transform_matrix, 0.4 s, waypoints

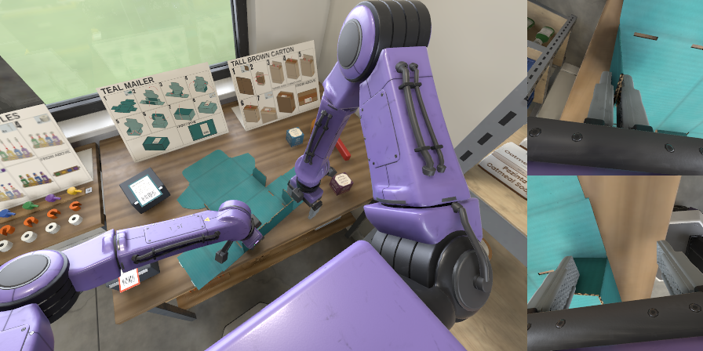R 356 -344 59, 1 0 -100, -99 -12 -1, 93. L 345 -146 57, 6 -24 -97, 98 19 1, 11. Base. Head -32 54. Camera 109 -39 743, 50 -31 -81, -53 -85 0
right matrix: 0.118 -0.993 0.010 0.356 -0.993 -0.118 0.000 -0.344 0.001 -0.010 -1.000 0.059; gripper: 0.093
left matrix: -0.176 0.983 0.059 0.345 0.953 0.185 -0.238 -0.146 -0.245 0.014 -0.969 0.057; gripper: 0.011
base: 0.000 0.000 0.000
head: -0.558 0.949

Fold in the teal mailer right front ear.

right matrix: 0.140 -0.990 -0.001 0.344 -0.990 -0.140 0.003 -0.294 -0.003 0.001 -1.000 0.056; gripper: 0.094
left matrix: -0.151 0.988 0.036 0.343 0.959 0.156 -0.238 -0.147 -0.241 -0.002 -0.971 0.047; gripper: 0.000
base: 0.000 0.000 0.001
